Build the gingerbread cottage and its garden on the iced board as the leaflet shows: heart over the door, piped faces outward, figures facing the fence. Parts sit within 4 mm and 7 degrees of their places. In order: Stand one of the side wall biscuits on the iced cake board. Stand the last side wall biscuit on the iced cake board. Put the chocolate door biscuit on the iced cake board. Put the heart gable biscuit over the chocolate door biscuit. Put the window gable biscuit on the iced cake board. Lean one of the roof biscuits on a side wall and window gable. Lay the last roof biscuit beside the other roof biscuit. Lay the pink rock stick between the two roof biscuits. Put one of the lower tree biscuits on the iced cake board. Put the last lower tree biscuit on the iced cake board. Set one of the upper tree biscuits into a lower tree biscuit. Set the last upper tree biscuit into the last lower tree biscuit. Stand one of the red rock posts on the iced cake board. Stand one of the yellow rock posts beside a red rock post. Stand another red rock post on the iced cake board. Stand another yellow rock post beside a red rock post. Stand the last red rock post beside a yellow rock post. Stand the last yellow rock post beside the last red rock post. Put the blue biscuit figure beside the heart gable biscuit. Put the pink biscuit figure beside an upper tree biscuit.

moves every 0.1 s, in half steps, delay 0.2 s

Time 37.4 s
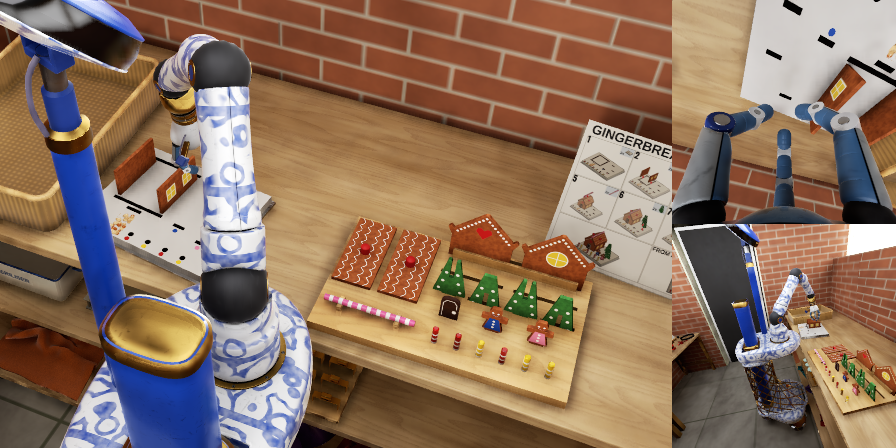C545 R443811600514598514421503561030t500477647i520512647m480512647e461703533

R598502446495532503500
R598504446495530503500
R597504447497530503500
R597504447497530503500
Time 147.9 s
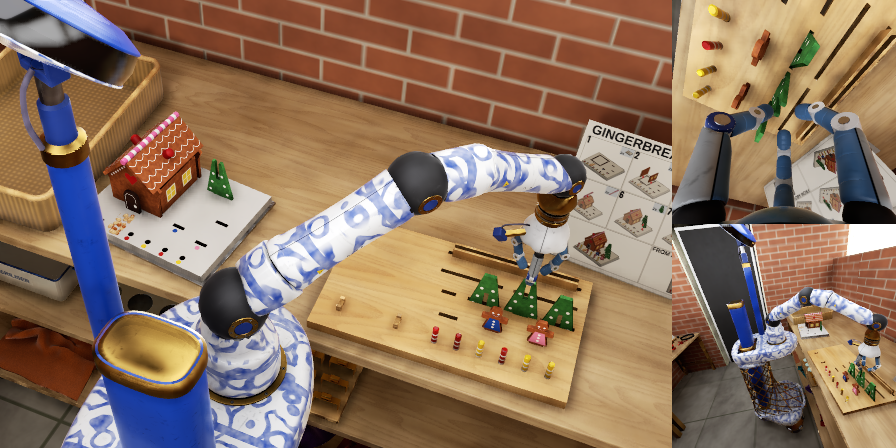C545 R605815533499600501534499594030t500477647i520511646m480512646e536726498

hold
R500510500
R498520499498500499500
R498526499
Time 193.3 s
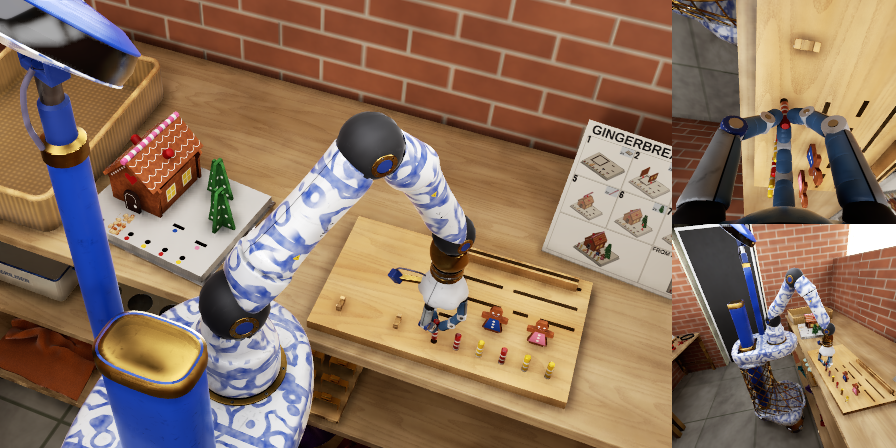C545 R558832514501600501567499574006t500490646i511506646m491505646e517702492

R418470534500502500500
R407476538
R403480540499502502500
R402482541499502502500
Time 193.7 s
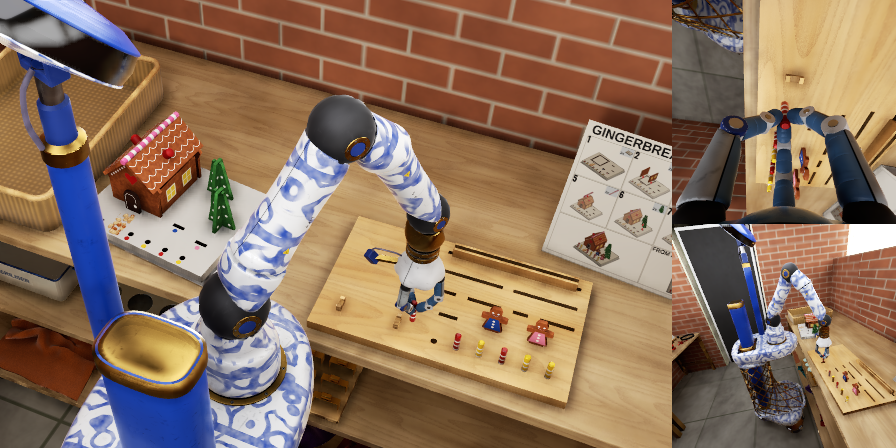C545 R545824520501600501568498574006t500490646i511506646m491505646e505695493

R402486541
R405488541499502502500
R403490543
R402490541502502501500
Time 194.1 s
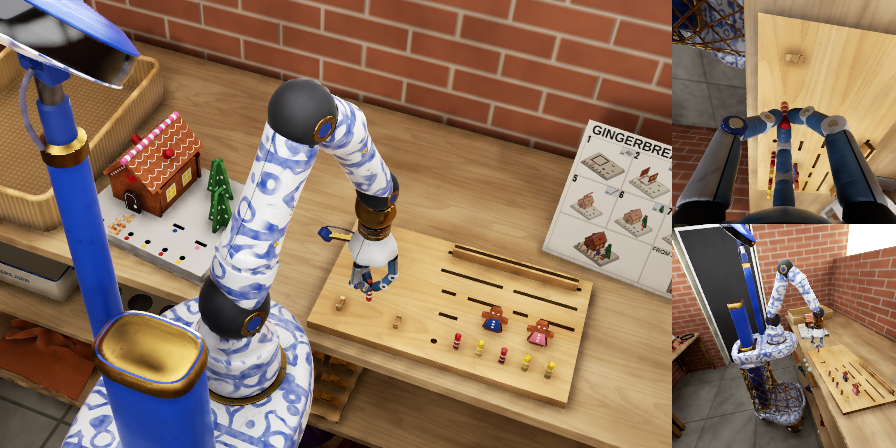C545 R524820529502600501568498573006t500490646i511506646m491505646e492690494

R402490541502504501500
R402490541
R403488543499502502500
R403488543
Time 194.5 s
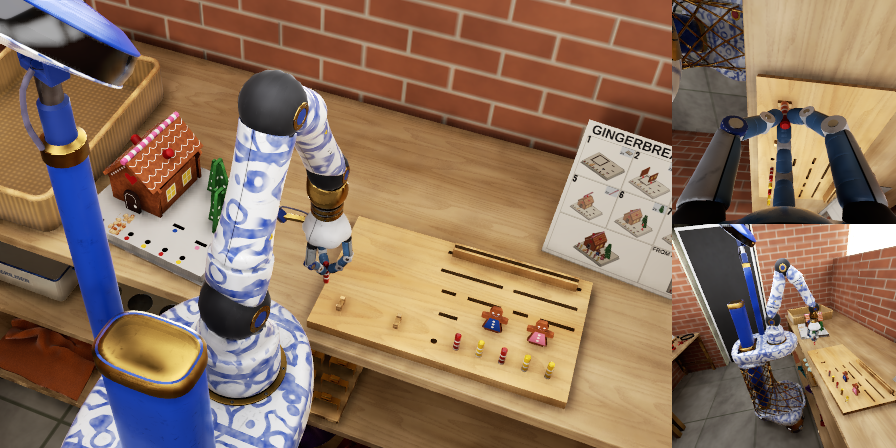C545 R503818539502600501570498571006t500490646i511506646m491505646e482688496

R402490544502502501500
R402490544502504501500
R402490544
R402488544500502503500
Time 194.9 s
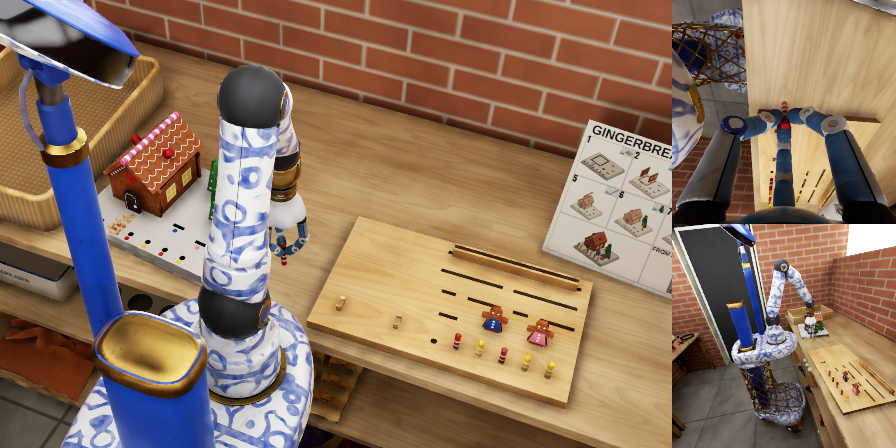C545 R481815548502600500571498570006t500490646i511506646m491505646e475688498

R402488544
R402490544502502501500
R401490543
R402490541502502501500
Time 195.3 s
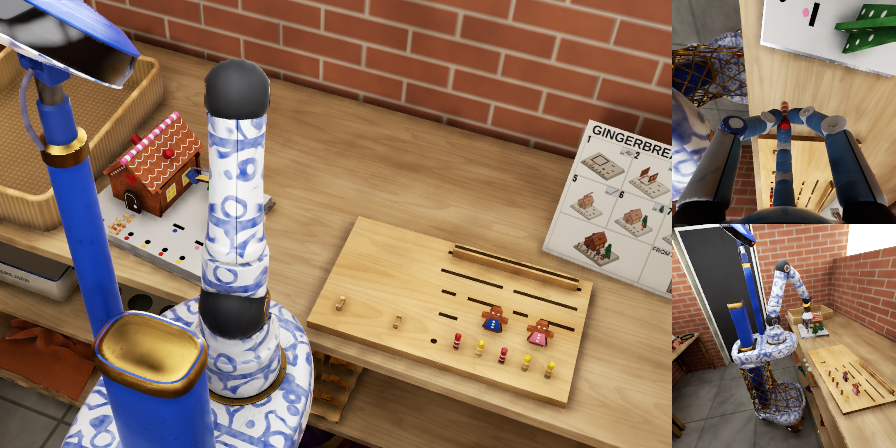C545 R460813558501600500573499569006t500490646i511507646m491505646e469690504

R402488541502504501500
R403488543e473524540
R402490544502502501500
R402490544
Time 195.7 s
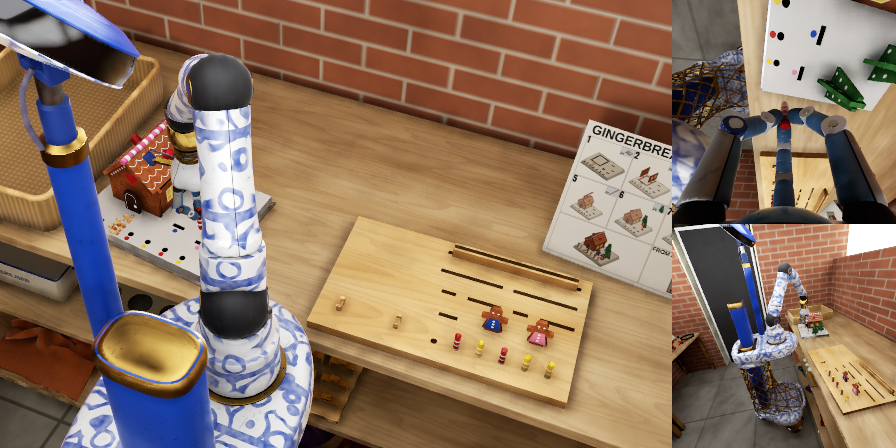C545 R438811567502600500574499567006t500490646i511507646m491505646e462694511

R401488543502502501500
R402490541i488492493m513493493
R402492541500502503500
R401496543502504501500
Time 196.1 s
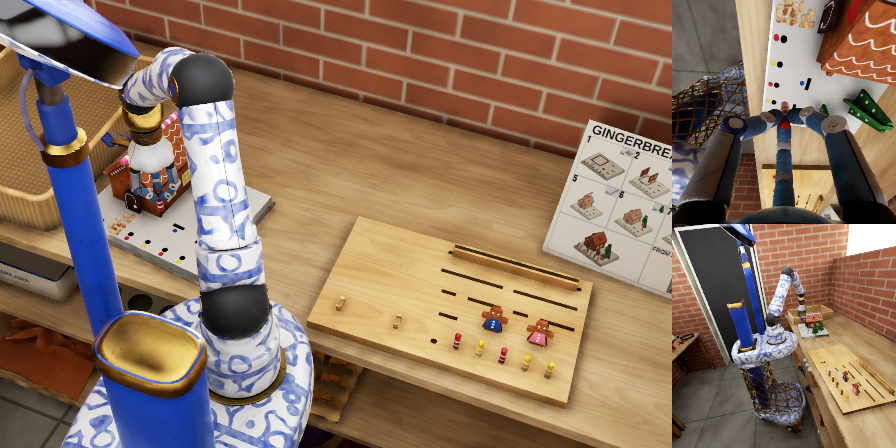C545 R417808577502600500575499566006t500490646i511507646m491505646e454700520

R403502543
R403512543502502501500
R408526541
R414546539502502501500
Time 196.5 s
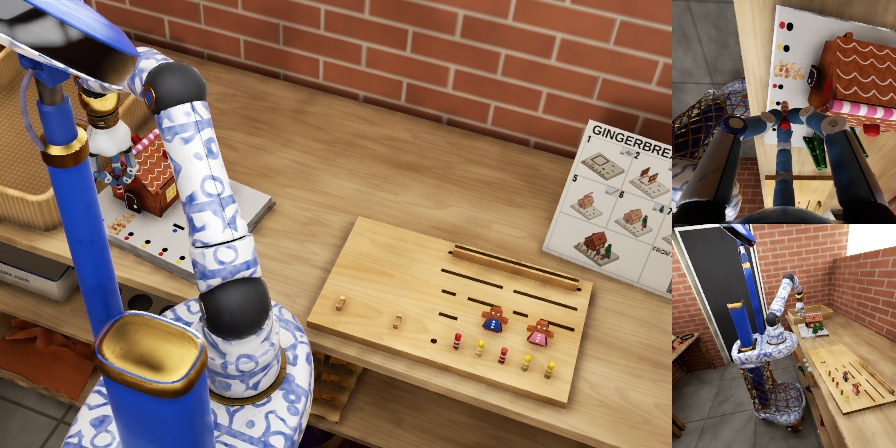C545 R395807586502600500576499564006t500490646i511506646m491506646e442711529

R435562529
R459576518
R482572509
R496558505
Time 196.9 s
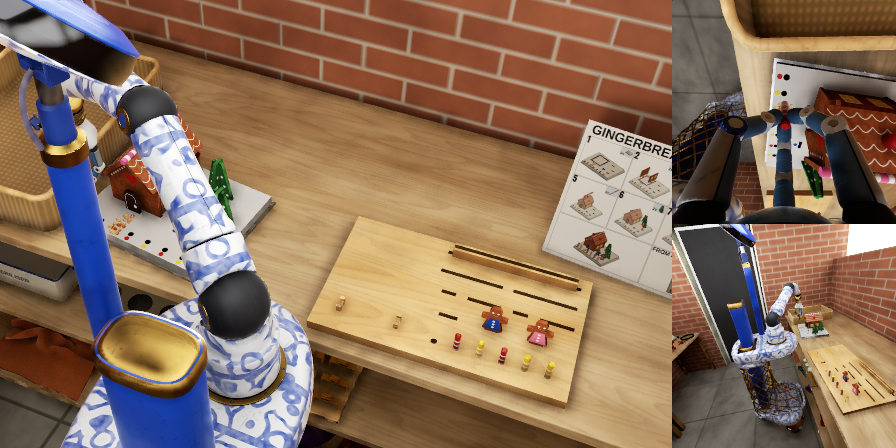C545 R377816594502600500577499563006t500490646i511506646m491506646e428729536

R502538501
hold
R500504500
hold
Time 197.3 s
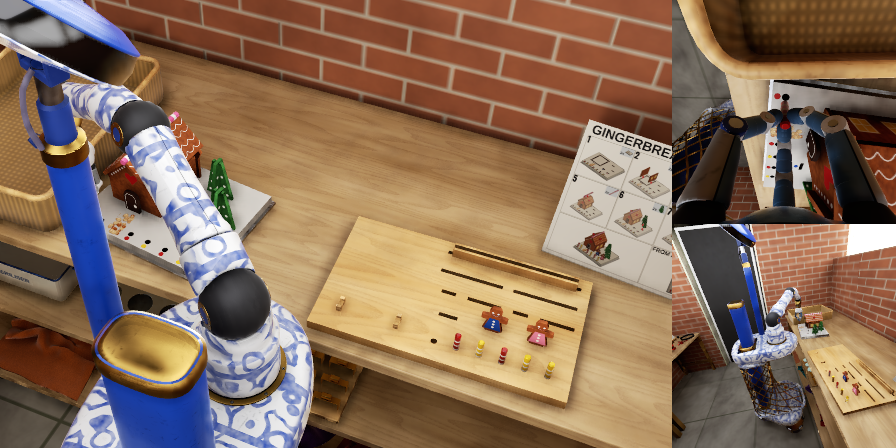C545 R375829595501600500577499564006t500490646i511506646m491506646e425737539

hold
R502502501
R502506501500500503500
R502510501
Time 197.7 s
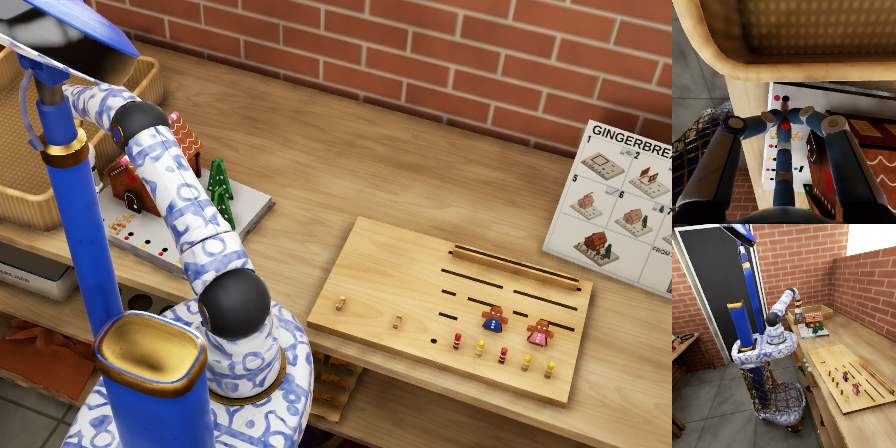C545 R374830595501600501577499564006t500490646i511506646m491506646e425737539

R502512501
R500514500
R500512500
R500510500
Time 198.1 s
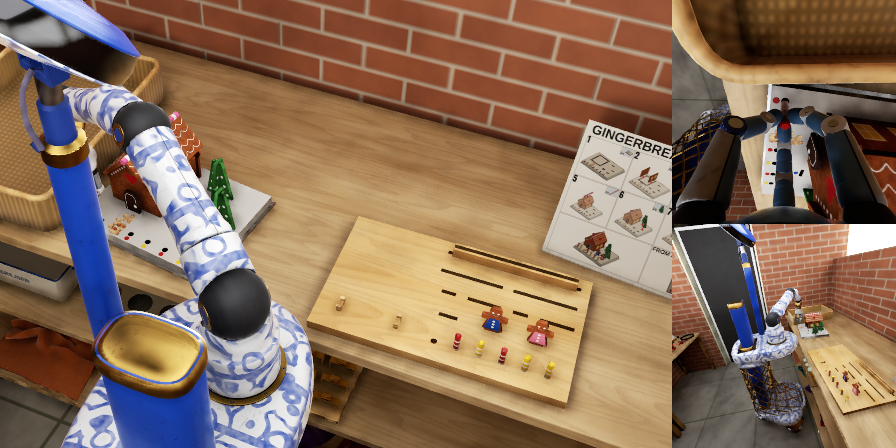C545 R375832595500600501577500564006t500490646i511506646m491506646e426738539

R501510498
hold
R502502501
hold
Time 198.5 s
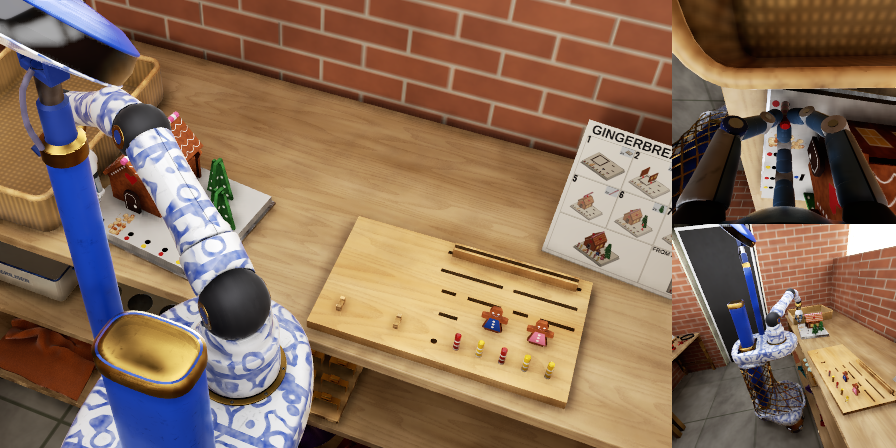C545 R375835595500600501577500564006t500490646i511506646m491506646e425739539

R500500500
hold
R500504500
R500510500
R500514500
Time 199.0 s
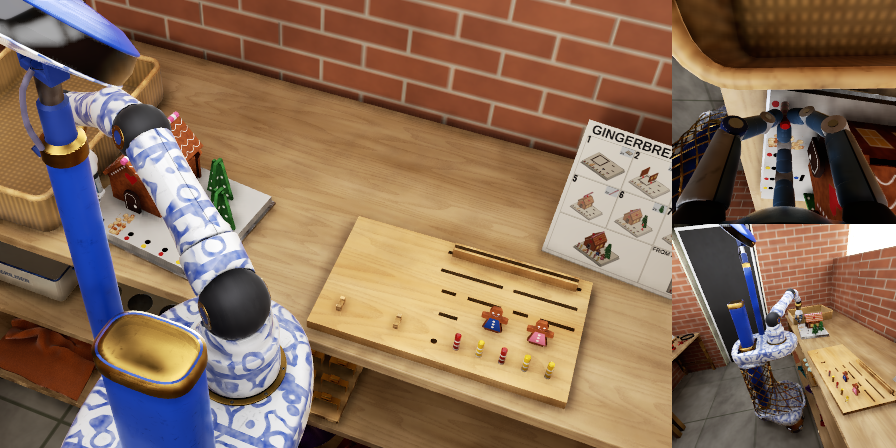C545 R375835595500600501577500564006t500490646i511506646m491506646e425740540

R500512500t500507496i490494494m510494494
Rt500502499i497498498m503498498
Rt500499500i501500500m499500500
Rt500499500i501501500m499501500
